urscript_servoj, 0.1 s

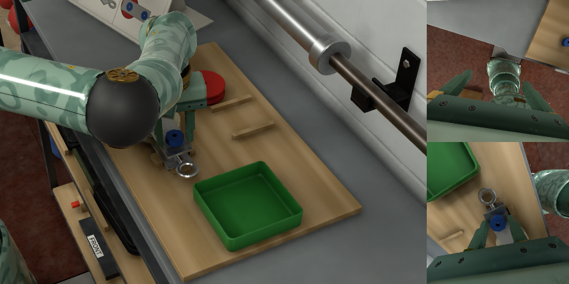R joints 110 60 -114 118 -120 86 -40, 440 -282 71, 3 1 -100, -95 30 -3, 42. L joints 120 43 -94 140 139 -103 127, 316 146 202, 0 0 -100, 0 -100 0, 110. Torso joints 285. Camera 14 -1127 909, 38 64 -67, 86 -50 2
servoj([1.9113, 1.0512, -1.9959, 2.0625, -2.0909, 1.5027, -0.6896]) # right
rq_move(157) # right
servoj([2.0916, 0.7571, -1.6452, 2.4420, 2.4250, -1.7935, 2.2224]) # left
rq_move(0) # left
set_torso([0.285])

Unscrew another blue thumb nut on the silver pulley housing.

servoj([1.8848, 1.0642, -1.9562, 2.0722, -2.1143, 1.5274, -0.1725]) # right
servoj([2.0977, 0.7570, -1.6431, 2.4418, 2.4319, -1.7949, 2.2231]) # left
set_torso([0.283])
